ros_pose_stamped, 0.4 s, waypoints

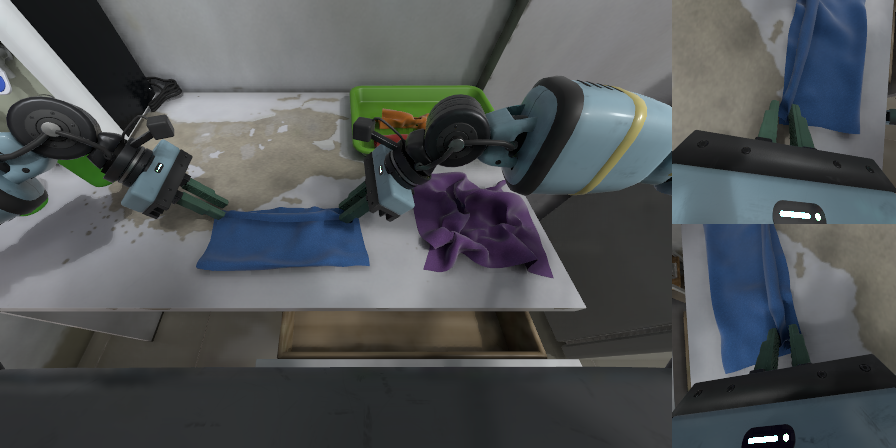R 488 -20 144, -2 61 -79, 100 1 -2, 16. L 496 215 144, 0 -61 -79, -100 0 0, 16. Base. Head 0 57. Camera 234 0 496, 54 0 -84, 0 -100 0
right_pose: {position: {x: 0.4878, y: -0.0205, z: 0.1438}, orientation: {x: -0.669, y: -0.669, z: -0.222, w: 0.235}}
right_gripper: {position: 0.0160}
left_pose: {position: {x: 0.4958, y: 0.2152, z: 0.1435}, orientation: {x: 0.671, y: -0.667, z: 0.230, w: 0.229}}
left_gripper: {position: 0.0158}
base: {forward: 0.0000, left: 0.0000, turn_left: 0.000}
head: {pan: -0.002, tilt: 1.001}

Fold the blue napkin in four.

right_pose: {position: {x: 0.5079, y: -0.0212, z: 0.1473}, orientation: {x: -0.668, y: -0.670, z: -0.225, w: 0.233}}
left_pose: {position: {x: 0.5171, y: 0.2156, z: 0.1465}, orientation: {x: 0.671, y: -0.667, z: 0.229, w: 0.229}}
head: {pan: -0.004, tilt: 0.999}
